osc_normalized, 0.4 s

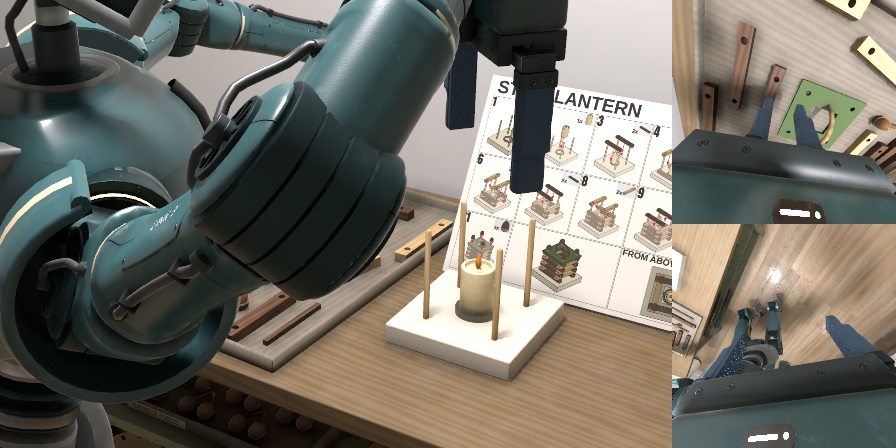R 312 -279 506, 0 0 -100, 0 -100 0, 110. L 453 599 87, -1 0 -100, -69 -73 1, 29. Base. Camera 17 -953 799, 23 87 -44, 96 -26 -1

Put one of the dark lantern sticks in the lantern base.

[0.000, 0.000, 0.000, 0.000, 0.000, 0.000, -1.00, -0.062, 0.243, -0.191, 0.003, 0.005, -0.206, 0.46, 0.000, 0.000, 0.000]
